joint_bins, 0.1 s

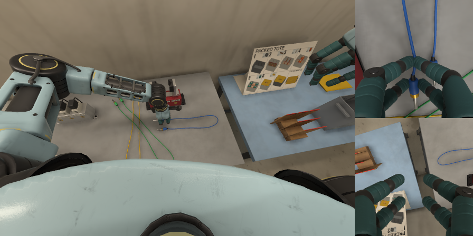R joints 144 78 -117 111 -70 110 124, 380 -362 1269, 0 0 -100, 0 100 0, 24, tips 19 -20 131, 19 20 131, -19 20 131, -19 -20 131. L joints 83 32 -117 107 74 -60 86, 388 89 910, 1 -5 -100, -100 -10 -1, 0, tips 18 4 131, 19 -6 131, -19 -13 130, -19 12 130. Torso joints 830. Base. Camera 115 3 1508, 43 3 -90, 7 -100 0

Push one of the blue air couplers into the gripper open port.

128 128 128 128 128 128 128 56 128 128 128 128 128 128 128 128 128 128 128 128 130 130 127 130 130 127 103 0 128 128 128 128 128 128 128 128 128 128 128 128 128 128 128 128
